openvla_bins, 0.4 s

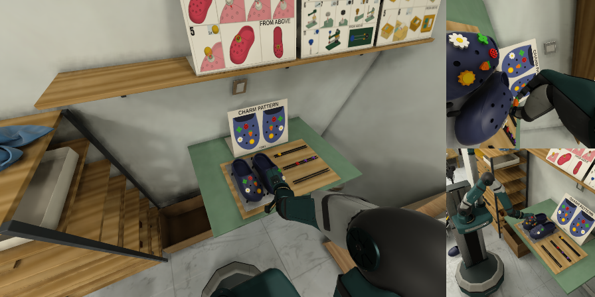R 256 140 733, 43 13 89, -36 -88 31, 11, tips 15 28 124, 16 65 126, 6 43 71. Base. Head 70 50. Camera 1618, 0 -64 -77

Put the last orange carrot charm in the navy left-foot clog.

136 134 146 128 128 132 0 128 128 128 128 128 128 128 128 128 128 128 128 128 128
